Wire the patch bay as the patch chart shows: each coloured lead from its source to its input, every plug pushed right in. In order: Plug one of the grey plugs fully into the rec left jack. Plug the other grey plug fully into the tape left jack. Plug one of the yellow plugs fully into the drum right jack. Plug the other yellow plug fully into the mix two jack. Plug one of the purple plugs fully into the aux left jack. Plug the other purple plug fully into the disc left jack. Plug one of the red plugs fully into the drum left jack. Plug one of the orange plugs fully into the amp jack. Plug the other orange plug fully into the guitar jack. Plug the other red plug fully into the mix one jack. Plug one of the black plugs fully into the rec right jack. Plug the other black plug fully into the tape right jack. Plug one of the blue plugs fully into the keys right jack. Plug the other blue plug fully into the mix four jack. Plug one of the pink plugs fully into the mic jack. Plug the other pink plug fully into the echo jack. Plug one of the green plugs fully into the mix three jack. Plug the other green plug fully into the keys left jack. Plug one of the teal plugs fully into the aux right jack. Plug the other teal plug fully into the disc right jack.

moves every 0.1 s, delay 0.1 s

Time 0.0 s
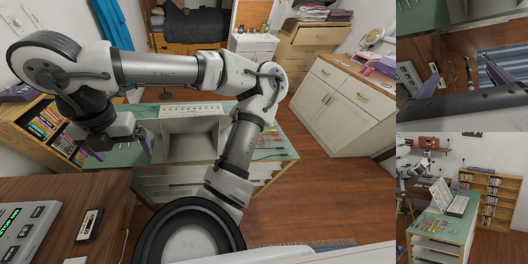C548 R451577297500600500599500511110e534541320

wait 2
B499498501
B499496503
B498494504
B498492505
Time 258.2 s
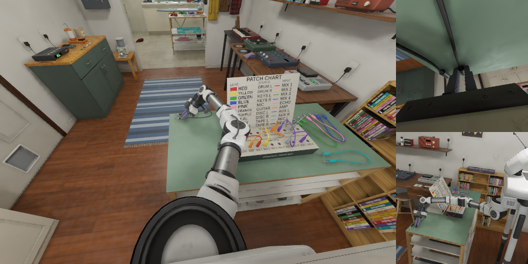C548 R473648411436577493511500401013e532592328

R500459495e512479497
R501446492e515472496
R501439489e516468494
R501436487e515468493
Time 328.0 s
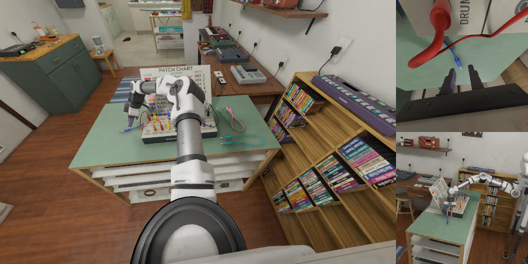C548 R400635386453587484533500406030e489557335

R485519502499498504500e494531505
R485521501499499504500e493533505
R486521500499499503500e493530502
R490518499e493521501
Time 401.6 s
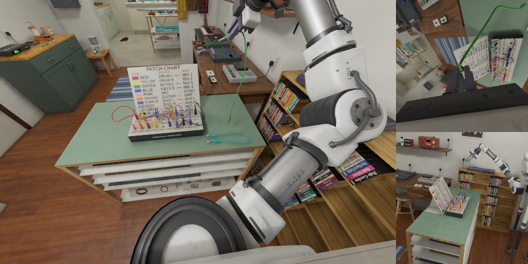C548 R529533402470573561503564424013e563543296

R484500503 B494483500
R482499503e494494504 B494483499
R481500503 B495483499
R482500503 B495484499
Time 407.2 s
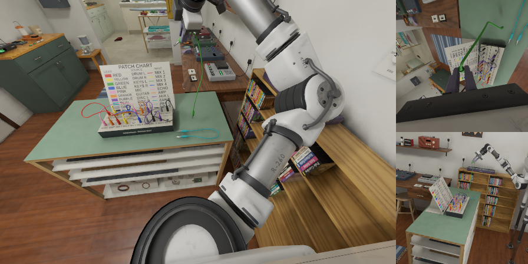C548 R485534386472576559528565430013e557542303

R483511438502487487500e514495481
R477515440502486487500e508494486
R472518443502486486500
R467521447502486486500
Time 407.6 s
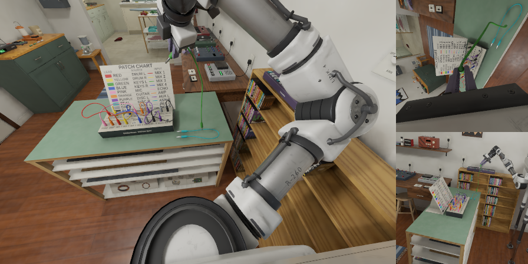C548 R478538364475578558549562439013e561540297

R463524451503486486500
R459527456503485486500e479496522
R457530461503485485500e471493527
R456533466503485485500e463495533
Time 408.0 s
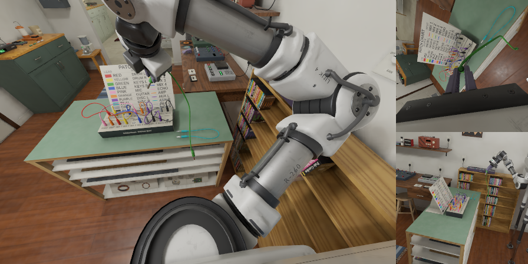C548 R462547343480579557572552454013e556537300

R456535470503486486500e457494532
R455539474503486487500e453496532
R455542480503486487500e447500533
R456544486503486487500e444506533
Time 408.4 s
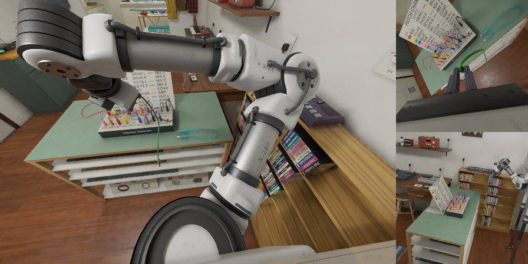C548 R443562330485581557589536473013e539534313

R457546493503487488500e443514531
R460546502503487488500e449515524
R463546512503488489500e458511516
R469541526502489490500
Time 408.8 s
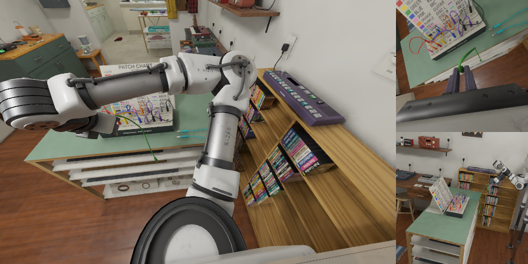C548 R425582327489581558598519492013e515538326

R475534540502489491500
R481525552502490491500e491531514
R485519559502492493500e495530512
R486515563501495496500e497520507
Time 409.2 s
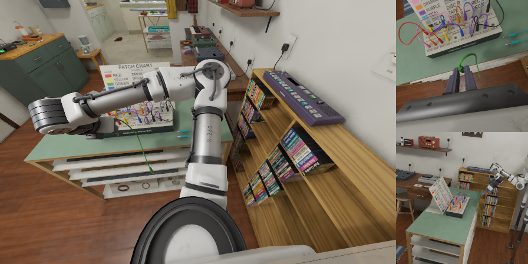C548 R414597342492580559600504508013e505546331

R487512565e496515505
R488513565e493516505
R489517562e492517505
R492523552e491519505
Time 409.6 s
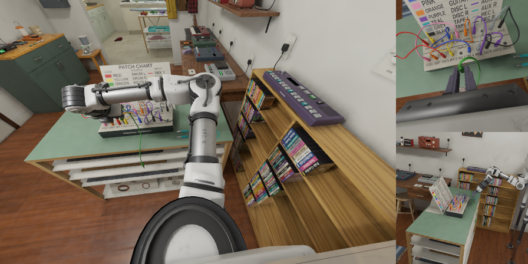C548 R408605371493580559599499513013e501556334

R495527540e492520505
R498528525e496519504
R500527513e498516503
R501521505e500512502
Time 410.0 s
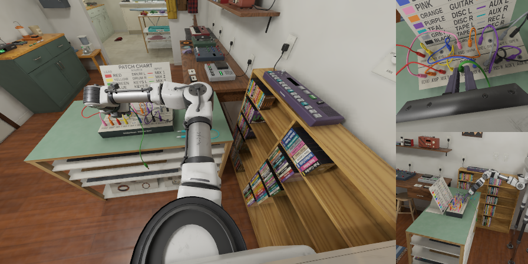C548 R405616385493580560599500513013e498564336

R501513502e500507501
R501506500e501502500
hold
hold
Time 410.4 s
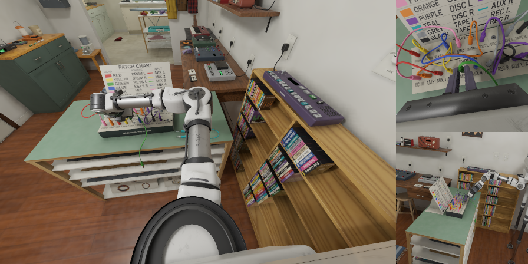C548 R405621386492580560599500513013e498565336

hold
hold
hold
hold
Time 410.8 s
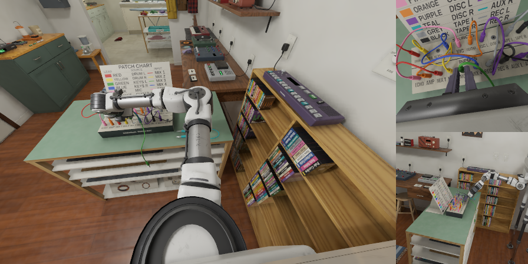C548 R406621386492580560599500513013e498565336

hold
hold
hold
hold
